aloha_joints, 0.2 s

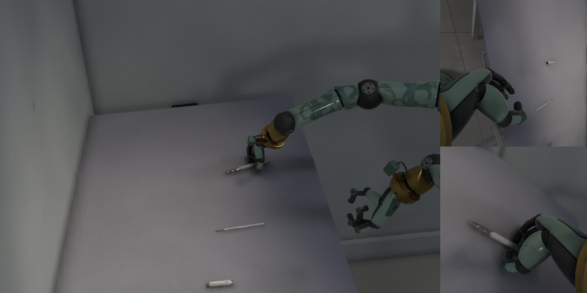R joints 95 21 51 36 -97 -61 108, 583 -319 -2, 27 7 -96, 22 -98 -1, 14, tips 14 21 90, 14 58 91, 5 37 62. L joints 108 60 87 138 -116 -68 -150, 423 110 148, 74 -64 -19, -15 -44 89, 10, tips 14 -23 91, 14 -56 92, 6 -37 62. Torso joints 524. Camera 686 1321 1022, -1 -87 -50, -100 6 -8
[1.889, 1.055, 1.511, 2.406, -2.026, -1.189, -2.623, 0.13, 0.014, -0.023, 0.091, 0.014, -0.056, 0.092, 0.006, -0.037, 0.062, 1.659, 0.368, 0.889, 0.635, -1.696, -1.062, 1.889, 0.17, 0.014, 0.021, 0.090, 0.014, 0.058, 0.091, 0.005, 0.037, 0.062, 0.524]

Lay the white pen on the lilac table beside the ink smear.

[1.865, 1.057, 1.522, 2.411, -2.044, -1.192, -2.620, 0.13, 0.014, -0.023, 0.091, 0.014, -0.056, 0.092, 0.006, -0.037, 0.062, 1.642, 0.408, 1.045, 0.670, -1.835, -1.126, 1.886, 0.17, 0.015, 0.021, 0.090, 0.014, 0.057, 0.091, 0.005, 0.037, 0.062, 0.527]
